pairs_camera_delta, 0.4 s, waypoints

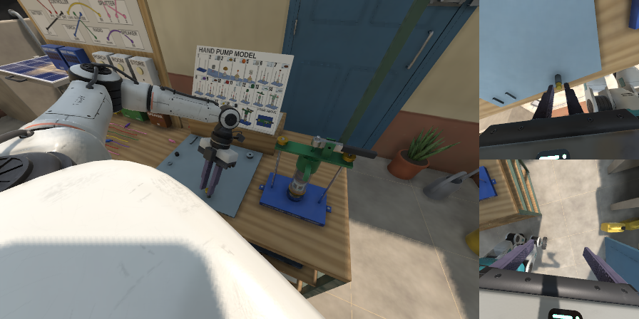R 459 242 19, 0 70 71, 71 50 -49, 128. L -114 101 589, -31 88 37, 76 46 -45, 27. Base. Head 45 46. Camera 550, 0 -70 -71

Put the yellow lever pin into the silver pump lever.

R: position x=+0 y=+0 z=+0 | L: position x=+0 y=-1 z=-1 rotation rx=+0.0 ry=+0.1 rz=-0.1 grip=-26 | base forward=+0 left=+0 turn_left=+0.0
